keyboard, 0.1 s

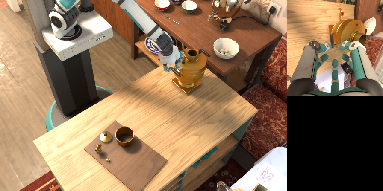R 172 1090 1034, 31 89 33, 92 -20 -34, 42, tips 0 -29 146, 28 -9 146, 17 24 147, -18 24 147, -28 -9 147. Base. Camera 1373, 2 80 60, 100 -2 0

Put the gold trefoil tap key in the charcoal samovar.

> a16 r2 s14 e2 l3 x4 index 0 0 1 middle 0 0 1 ring 0 0 1 little -1 0 1
